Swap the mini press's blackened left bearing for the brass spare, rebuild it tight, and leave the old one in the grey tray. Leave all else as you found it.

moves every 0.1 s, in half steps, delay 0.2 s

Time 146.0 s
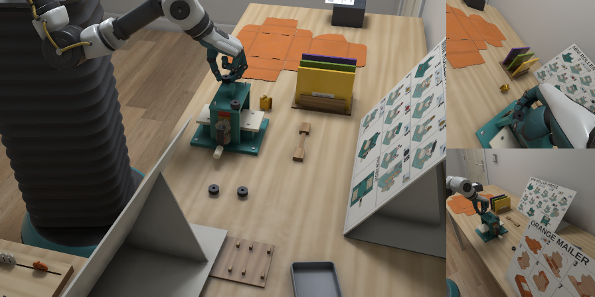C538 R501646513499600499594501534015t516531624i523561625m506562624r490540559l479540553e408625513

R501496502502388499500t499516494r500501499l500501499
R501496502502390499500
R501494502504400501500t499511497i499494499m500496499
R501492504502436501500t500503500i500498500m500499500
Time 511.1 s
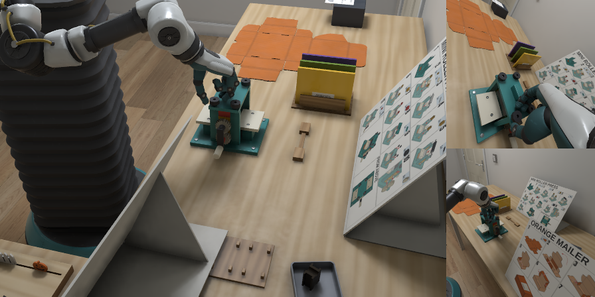C538 R494646488500600499582501558028t515525624i523568625m506568625r490541565l479539560e400612487

R500496500502398501500t500504500i500495500m500496500
R499496504502398501500i500499500m500500501
R498500508499430502500t500503500m500503501
R496502505t500501500i500497499m500499500
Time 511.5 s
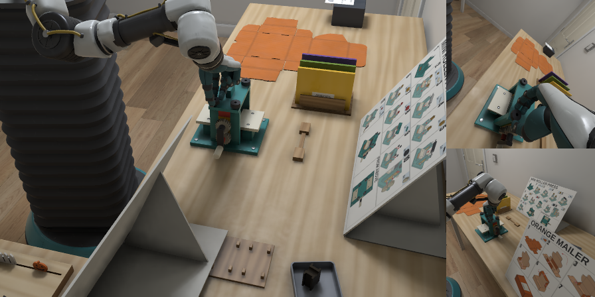C538 R495646487501600500521500598018t515530624i524564626m506562625r490541566l479539560e421607493

R496502501498530501500t500509497i499494498m500495498r500500499l500500498
R496500499500580500500t501516495i499491498m500492497r500500497
R496498501500600500500t502518494i499491497m500493497l501500497
R498496501500602500500t505516495i499490497r500500497
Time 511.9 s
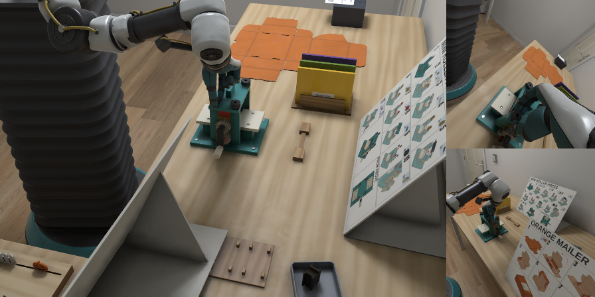C538 R495647488500600499526501596016t514531624i524562625m506561624r490541565l478539559e422607494

R499500502500604500500m498493496r500500497l501501497
R498496506500600500500t507515495m499492496
R498496506500598500500m499493497r500500497l500500498
R500496506499600498500l500500498
